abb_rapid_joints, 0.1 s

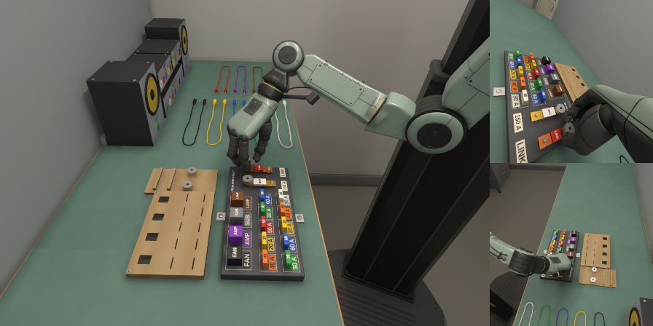R joints 96 12 97 34 -92 -62, 151 -492 62, 0 0 -100, 88 -47 0, 17, tips 19 37 149, 31 73 150, 8 74 150, -13 51 68. Torso joints 754. Base. Camera 692 -286 525, -72 -29 -63, -39 92 2
MoveAbsJ [96.0,11.5,97.2,34.1,-92.5,-61.7], vmax, fine, tool0;
g_MoveTo 17.3;
Set_thumb [19.5,37.3,148.5];
Set_index [30.9,73.0,150.2];
Set_middle [8.1,74.4,149.7];
Set_ring [-13.5,51.2,67.8];
Set_torso [753.7];
Set_base [0.0,0.0,0.0];

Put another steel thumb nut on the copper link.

MoveAbsJ [95.9,11.6,96.9,34.0,-92.3,-61.7], vmax, fine, tool0;
g_MoveTo 2.3;
Set_thumb [20.5,49.1,145.5];
Set_index [29.7,66.3,148.2];
Set_middle [7.9,68.9,147.5];
Set_ring [-13.4,50.9,67.7];
Set_base [-0.2,0.0,0.0];
